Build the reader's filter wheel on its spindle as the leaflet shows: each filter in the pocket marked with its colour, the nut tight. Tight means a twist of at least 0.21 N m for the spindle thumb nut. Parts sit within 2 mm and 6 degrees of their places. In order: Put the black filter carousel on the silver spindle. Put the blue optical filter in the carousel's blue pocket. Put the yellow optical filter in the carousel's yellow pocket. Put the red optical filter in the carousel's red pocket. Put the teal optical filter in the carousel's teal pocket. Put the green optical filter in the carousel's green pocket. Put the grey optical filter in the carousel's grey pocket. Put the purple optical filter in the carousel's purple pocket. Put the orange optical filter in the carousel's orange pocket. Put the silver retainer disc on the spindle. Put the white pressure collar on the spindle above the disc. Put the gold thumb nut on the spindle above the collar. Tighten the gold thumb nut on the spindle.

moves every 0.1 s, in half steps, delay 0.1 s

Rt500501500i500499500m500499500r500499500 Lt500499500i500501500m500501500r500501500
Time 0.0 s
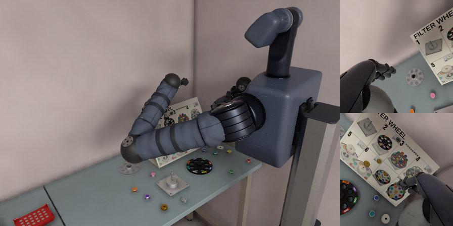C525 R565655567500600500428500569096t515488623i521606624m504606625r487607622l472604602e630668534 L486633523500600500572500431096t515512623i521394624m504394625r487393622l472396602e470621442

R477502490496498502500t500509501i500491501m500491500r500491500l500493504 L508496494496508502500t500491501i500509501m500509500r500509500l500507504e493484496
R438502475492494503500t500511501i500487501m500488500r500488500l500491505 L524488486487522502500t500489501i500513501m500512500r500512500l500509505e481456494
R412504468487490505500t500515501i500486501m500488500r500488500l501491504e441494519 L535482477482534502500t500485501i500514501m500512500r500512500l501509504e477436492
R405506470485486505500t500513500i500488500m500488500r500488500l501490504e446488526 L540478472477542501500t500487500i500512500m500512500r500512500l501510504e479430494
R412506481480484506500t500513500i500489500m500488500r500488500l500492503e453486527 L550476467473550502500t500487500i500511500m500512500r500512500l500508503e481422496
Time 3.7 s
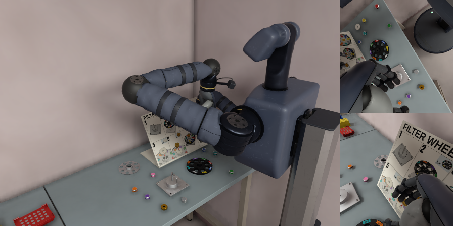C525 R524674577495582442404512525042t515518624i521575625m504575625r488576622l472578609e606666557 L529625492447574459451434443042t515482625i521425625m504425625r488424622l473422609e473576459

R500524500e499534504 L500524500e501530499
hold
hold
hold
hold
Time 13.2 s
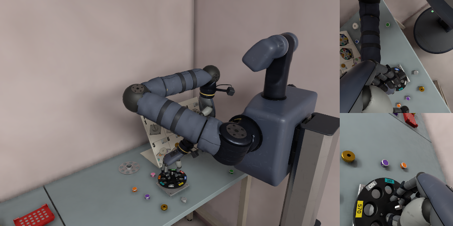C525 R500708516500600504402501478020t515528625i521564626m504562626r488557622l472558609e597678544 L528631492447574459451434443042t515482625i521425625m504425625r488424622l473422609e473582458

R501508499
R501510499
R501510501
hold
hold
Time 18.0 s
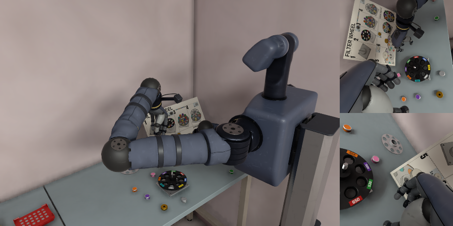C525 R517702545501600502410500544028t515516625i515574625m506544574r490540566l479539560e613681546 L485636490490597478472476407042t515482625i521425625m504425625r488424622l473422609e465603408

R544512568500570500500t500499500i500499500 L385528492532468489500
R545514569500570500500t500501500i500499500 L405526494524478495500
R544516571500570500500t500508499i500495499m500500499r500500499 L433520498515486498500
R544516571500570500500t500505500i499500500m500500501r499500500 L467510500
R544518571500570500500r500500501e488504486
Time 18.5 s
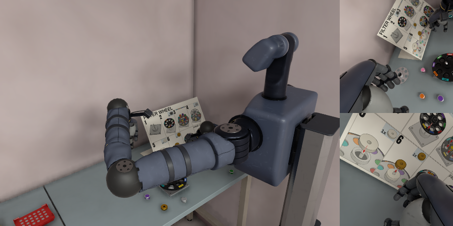C525 R527706561501600500449500586023t515519624i516571625m506544574r490540566l479539559e616685538 L461643489500600499493499400042t515482625i521425625m504425625r488424622l473422609e471609389

R544518573501570499500m500500501r500500501 L501500501
R547520579501568499500
R550524582500564500500
R550524582501558501500
R541520568503542500500
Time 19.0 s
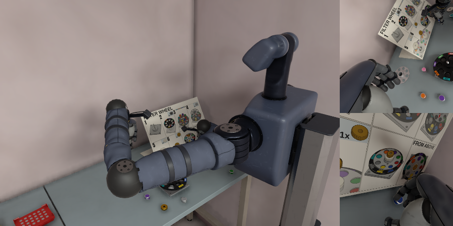C525 R540711582500600499511501599021t515522625i515572626m506543575r490540566l479539559e613685536 L460643489500600500493500400042t515482625i521425625m504425625r488424622l473422609e472609389

R530516550501524499500
R515508525500510500500e502496513
hold
hold
hold
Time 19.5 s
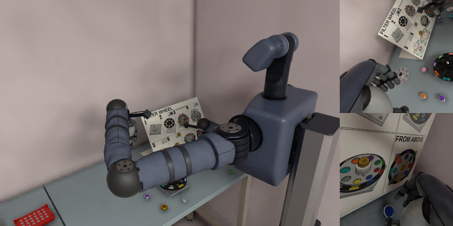C525 R547715593500600500532500595021t515522625i515572626m506543575r490540566l479539559e612684538 L460643489500600500493500400042t515482625i521425625m504425625r488424622l473422609e472609389

R503512497
R504524496t500505500i500495500
R503524497t500506500i500494500
R501514499i500494500
R500506500t500505500i500494500
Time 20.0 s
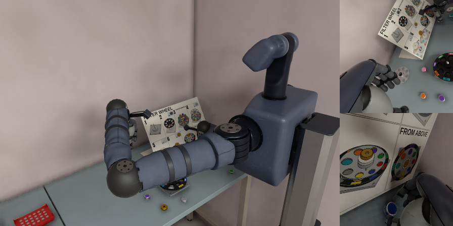C525 R548718592500600500532500595015t515526625i515568626m506543574r490540566l479539559e613685537 L460643489500600500493500400042t515482625i521425625m504425625r488424622l473422609e471609389

R500502500t500505500i501494500
Ri501493500
Rt500503499i500495499m500500499r500500499
R498498496t501508497i501491497m500500497r500500497l500500498
R491482481500496500500t501512496i502488495
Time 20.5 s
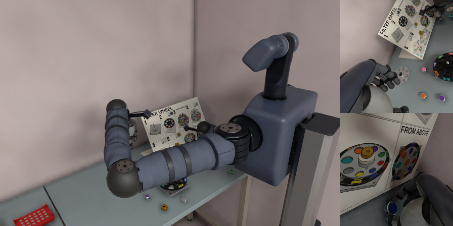C525 R548719592500600500532500595011t515528625i515564627m506543574r490540566l479539559e613685537 L460643489500600500493500400042t515482625i521425625m504425625r488424622l473422609e471609389

R480464460500490500500i502489496m500500497r500500497l501500497
R465464426500478500500t501513497i502488497m500500497r500500497
R452472398500466500500m500500497r500500497l501501498e496508477
R446476385501454499500m500500497r500500497l500500498e501506479
R446480382499444499500e499506480
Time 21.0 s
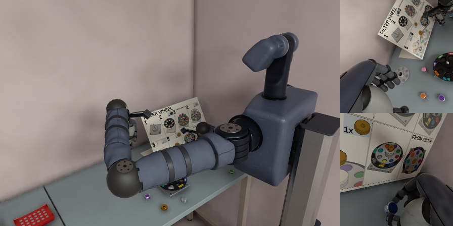C525 R540712577500600500516500599010t515529624i516563626m506544570r490540562l479540556e612686533 L460643489500600500493500400042t515482625i521425625m504425625r488424622l473422609e471609389

R445482383499438499500m500500497r500500497l500500498e499504483
R446484385500438500500e495504487
R445488383499438501500m500500497r500501497l500501498e490502488
R443490382497438500500e481500488
R445490383497444500500m500501497l500501498e471498484
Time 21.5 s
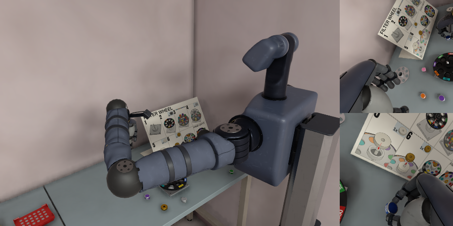C525 R523707542500600501456500590010t515529624i516564626m506544565r490540558l479540552e610687528 L460643489500600500493500400042t515482625i521425625m504425625r488424622l473422609e471609389

R448494386499452501500e465498479
R452498401499464501500r499501499l500501499e465498476
R462500424499478501500e468496476
R480504457500490500500
R494506486t502512497r500502499
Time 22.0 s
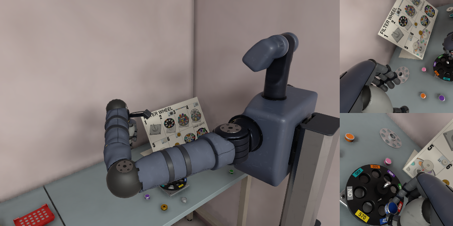C525 R511706516500600501428500570010t515529624i516564626m506545563r490542556l478542551e601687523 L460643489500600500493500400042t515482625i521425625m504425625r488424622l473422609e471609389

hold
R503502503497500500500
hold
R500500500
hold
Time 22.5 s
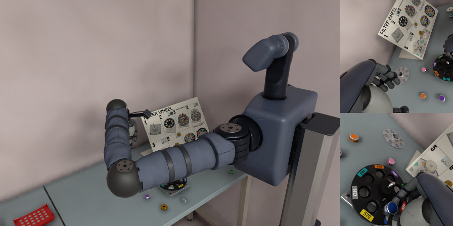C525 R511707516500600500428500569010t516529624i516563626m506545563r490543555l478542551e601687522 L460643489500600500493500400042t515482625i521425625m504425625r488424622l473422609e471609389

R500504500
R500508503
R501510501
R501510501
R501512501
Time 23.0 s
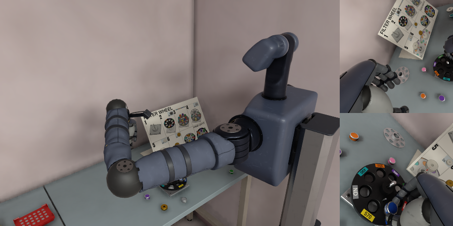C525 R511708516500600500428500569010t516529624i516563626m506545563r490543555l478542551e601687522 L460643489500600500493500400042t515482625i521425625m504425625r488424622l473422609e471609389

R500512500
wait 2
R500504500
hold
Rt501509498i501491497
R500502500500502500500t500503499i500497499
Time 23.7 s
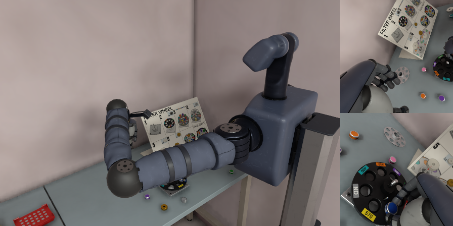C525 R511710516500600500428500569010t516529624i516563626m506545563r490543555l478542551e602687522 L460643489500600500493500400042t515482625i521425625m504425625r488424622l473422609e471609389

R500502500500504500500t500499500i500501500
R500500500500506500500t500498500i500502500
R500498500500506500500t500497500i500504500
R500498500500506500500t500496500i500505500
R500496500500506500500t500495500i500507500m500499505r500498504l500498504
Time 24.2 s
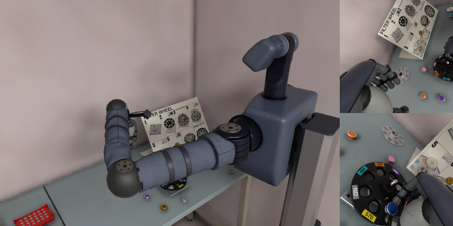C525 R511710516500600500430500572014t516526625i516565626m506545563r490543555l478542551e602687521 L460643489500600500493500400042t515482625i521425625m504425625r488424622l473422609e472609389

R500484500t500498500i500504500m500498507l500499503
R504474504500502500500m500499509r500498507l501498506e488494519
R523476522500506500500t499501500m500500506r500500504e501494540
R546488545499514499500t499499500i499501500m500501504r500500503l500500503e527500539
R569496567499528499500r500500502l500500502e551506528
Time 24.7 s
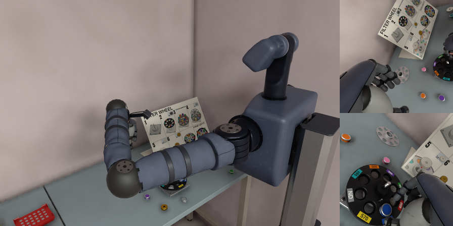C525 R513706518500600500434499575020t516523625i516571626m506543572r490541562l479539556e601686524 L460643489500600500493500400042t515482625i521425625m504425625r488424622l473422609e471609389

R585500582500540500500t500499500r500500502e564508519
R594504587501550499500m500500501r500500502e568506512
R595506591501558499500r500500502l501500501e562504506
R594510593501564499500e557504501
R594512593501566499500r500499501e549504497
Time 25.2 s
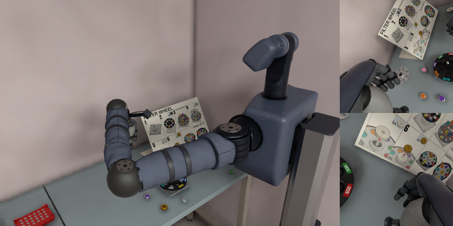C525 R535706539500600500468500595021t515522625i515572626m506543574r490541565l478539559e617688529 L460643489500600500493500400042t515482625i521425625m504425625r488424622l473422609e471609389

R594512593500568500500l500500501e540506483
R595514591500568500500e530508468
R595516591501566499500
R595518591501562499500
R593520591501554499500
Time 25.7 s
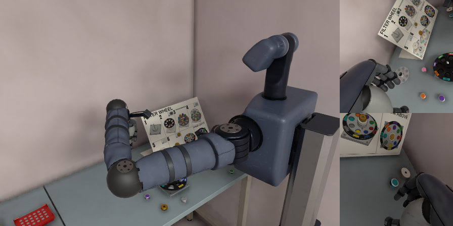C525 R561709564499600500529501596021t515522625i515572626m506543574r490540566l479539560e628689525 L460643489500600500493500400042t515482625i521425625m504425625r488424622l473422609e471609389

R591522587500546497500e512500487
R576518574501532499500
R557514553501520499500
R532508530501510499500
hold
